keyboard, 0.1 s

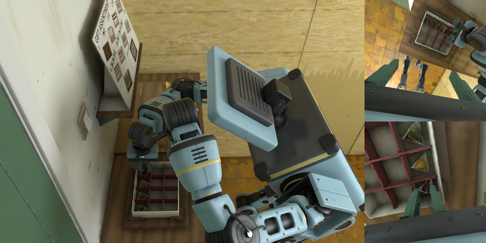R -163 1083 788, -2 100 0, -100 -2 -1, 22. L -24 779 610, -5 99 16, -18 -16 97, 110. Camera 1150, -1 72 69, 100 1 0

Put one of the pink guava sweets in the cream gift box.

R> d1 r14 w1
